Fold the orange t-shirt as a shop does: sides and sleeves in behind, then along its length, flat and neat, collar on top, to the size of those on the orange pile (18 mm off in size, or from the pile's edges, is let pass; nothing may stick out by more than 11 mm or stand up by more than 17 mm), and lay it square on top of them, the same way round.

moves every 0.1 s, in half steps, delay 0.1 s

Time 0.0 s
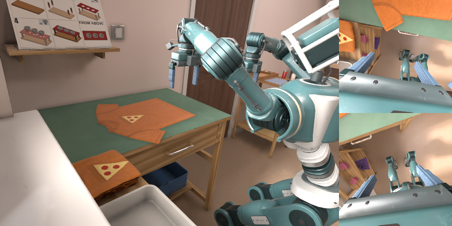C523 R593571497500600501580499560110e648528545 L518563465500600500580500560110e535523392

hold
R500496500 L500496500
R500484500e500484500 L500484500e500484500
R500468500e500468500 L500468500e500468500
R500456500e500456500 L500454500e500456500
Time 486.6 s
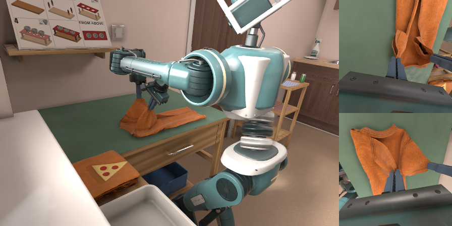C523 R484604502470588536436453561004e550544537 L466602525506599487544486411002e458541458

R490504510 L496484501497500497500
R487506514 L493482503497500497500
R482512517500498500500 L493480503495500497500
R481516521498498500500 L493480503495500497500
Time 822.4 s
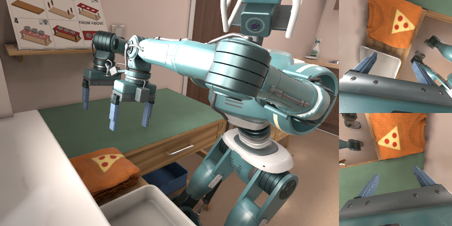C523 R447576426488599490428484432097e467537503 L478575391488599489572517567100e529518337

R516490522 L523492517500500500500
R511494515 L518494512
R507498508500500500500
hold
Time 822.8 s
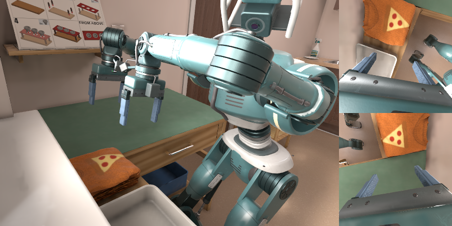C523 R450573431487599489428483432101e469537509 L484573395488599488572517567100e529516338

L500500500
hold
hold
hold
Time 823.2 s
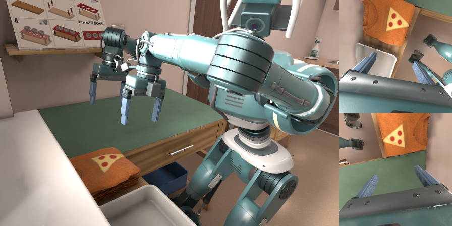C523 R451573431487599488428483432101e469537509 L484573395488599489572517568100e529516338

hold
hold
hold
hold
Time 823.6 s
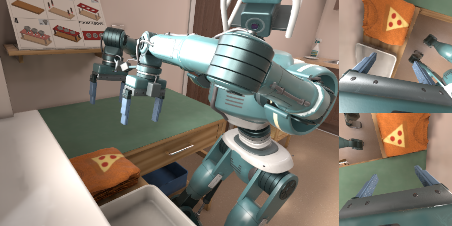C523 R451573431487599488428483432101e469537509 L484573395488599489572517567100e529516338

hold
hold
hold
hold
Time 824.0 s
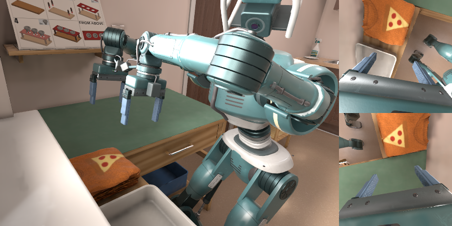C523 R451573431487599488428483432101e469537509 L484573395488599489572517567100e529516338

done
